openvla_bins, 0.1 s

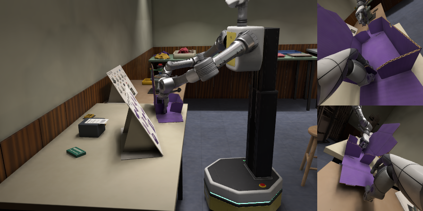R 34 -91 2360, -8 99 -12, -32 -14 -94, 26, tips 15 20 123, 17 78 124, 7 47 80, -11 43 72. L 36 38 1993, 2 96 28, 29 26 -92, 0, tips 17 -40 134, 24 -53 135, 6 -53 133, -11 -52 131. Base. Camera 1385, -3 -96 -28

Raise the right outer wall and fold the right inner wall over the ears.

128 133 129 125 128 130 63 128 131 128 129 125 126 128 128 126 128 129 127 128 128 128 128 128 128 0 128 128 128 128 128 128 128 128 128 128 128 128 128 128 128
